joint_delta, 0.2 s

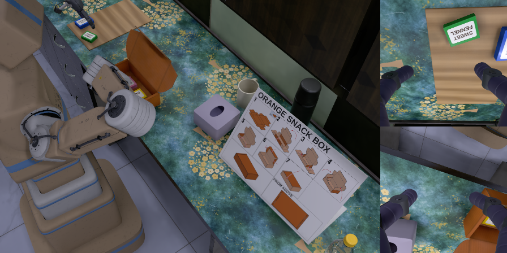R joints 137 36 -102 141 -70 25 86, 289 -208 960, 13 5 -99, -37 93 -1, 63, tips 0 -40 146, 0 39 147. L joints 144 67 -127 125 -80 7 62, 368 412 931, 28 2 -96, -13 99 -2, 74, tips 0 46 146, 0 -45 147. Torso joints 411. Base. Camera 49 -988 2006, 30 52 -80, 86 -51 0

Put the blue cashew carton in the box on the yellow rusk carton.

R500499500500500500500501t500500500i500500500 L495558481402470484358501t500500500i500500500 B500500500
